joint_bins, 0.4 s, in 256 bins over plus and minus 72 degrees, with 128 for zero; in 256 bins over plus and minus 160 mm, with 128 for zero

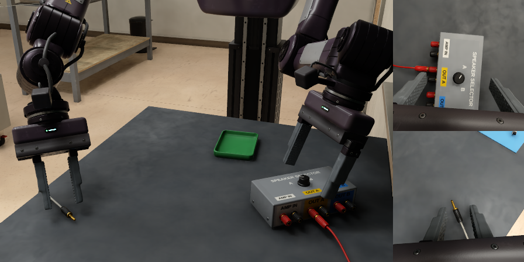R joints 87 11 -127 36 -25 28 -82, 763 -117 850, 40 37 -84, 67 -74 0, 36. L joints 31 -11 24 85 -9 -104 -60, 611 241 884, 22 -27 -94, -78 -63 0, 100. Torso joints 717. Camera 1235 273 1229, -86 -30 -41, -34 94 0

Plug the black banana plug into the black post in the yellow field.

124 126 127 123 130 129 128 82 126 128 129 126 128 132 128 232 128
